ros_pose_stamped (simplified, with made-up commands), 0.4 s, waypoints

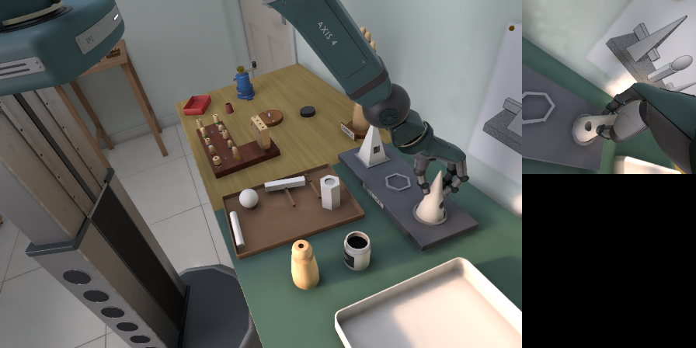R 729 -106 97, 0 -12 -99, 100 -2 0, 18, tips 16 31 124, 21 64 125, 4 63 126. Camera 434 -569 602, -8 76 -65, 98 -4 -17
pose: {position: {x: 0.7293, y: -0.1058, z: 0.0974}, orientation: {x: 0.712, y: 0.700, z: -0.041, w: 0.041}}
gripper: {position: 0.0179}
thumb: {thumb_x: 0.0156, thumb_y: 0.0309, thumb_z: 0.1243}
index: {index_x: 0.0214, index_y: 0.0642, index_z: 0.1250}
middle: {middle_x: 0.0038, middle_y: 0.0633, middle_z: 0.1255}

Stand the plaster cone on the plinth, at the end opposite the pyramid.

pose: {position: {x: 0.7294, y: -0.1073, z: 0.0977}, orientation: {x: 0.763, y: 0.646, z: -0.002, w: 0.007}}
gripper: {position: 0.0036}
thumb: {thumb_x: 0.0157, thumb_y: 0.0377, thumb_z: 0.1223}
index: {index_x: 0.0211, index_y: 0.0605, index_z: 0.1241}
middle: {middle_x: 0.0041, middle_y: 0.0595, middle_z: 0.1236}
